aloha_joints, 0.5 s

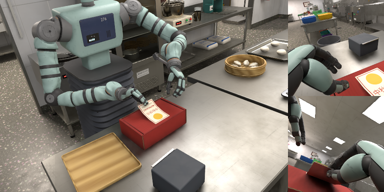R joints 16 19 -45 104 -57 -55 120, 506 -53 106, 84 27 -48, 54 -22 82, 0, tips 13 34 104, 17 41 105, 4 45 104. L joints 50 39 -47 99 47 -55 92, 571 38 141, 12 -61 -78, -99 -3 -14, 26, tips 12 -20 104, 18 -59 105, 3 -58 105. Torso joints 267. Base. Camera 1164 -509 591, -72 49 -49, 61 79 -10
[0.873, 0.679, -0.818, 1.729, 0.819, -0.953, 1.611, 0.32, 0.012, -0.020, 0.104, 0.018, -0.059, 0.105, 0.003, -0.058, 0.105, 0.288, 0.325, -0.790, 1.816, -0.992, -0.964, 2.091, 0.00, 0.013, 0.034, 0.104, 0.017, 0.041, 0.105, 0.004, 0.045, 0.104, 0.267, 0.000, 0.000, 0.000]

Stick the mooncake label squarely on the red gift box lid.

[0.873, 0.679, -0.818, 1.729, 0.819, -0.953, 1.611, 0.32, 0.012, -0.020, 0.105, 0.018, -0.059, 0.105, 0.003, -0.058, 0.106, 0.272, 0.322, -0.801, 1.779, -1.051, -0.958, 2.150, 0.00, 0.015, 0.042, 0.102, 0.017, 0.034, 0.103, 0.004, 0.043, 0.103, 0.267, 0.000, 0.000, 0.000]
